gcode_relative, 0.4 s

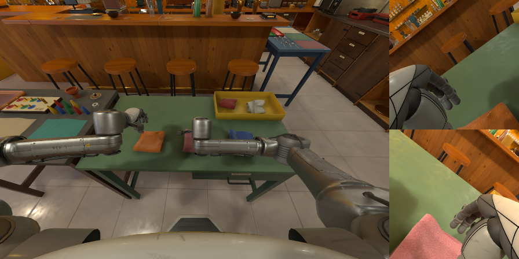R 582 -12 847, 10 0 -99, 99 -2 10, 68, tips 12 9 134, 25 93 136, 7 93 135, -12 94 132. L 560 254 933, 18 -1 -98, -98 1 -18, 42, tips 14 -22 134, 25 -79 135, 7 -80 135, -11 -80 131. Base. Head 0 50. Camera 132 1 1415, 64 0 -77, 0 -100 0

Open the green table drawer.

T1 G91 G1 X0.0 Y-6.8 Z35.2 A0.1 B-2.5 C0.0 S59.5
T1 M100 (thumb) 0.6 9.2 0.0
T1 M100 (index) -1.0 -4.3 0.0
T1 M100 (middle) 0.0 -2.5 0.0
T1 M100 (ring) 0.0 -5.3 0.0
T2 G91 G1 X0.0 Y0.0 Z0.0 A0.0 B0.0 C0.0 S42.0
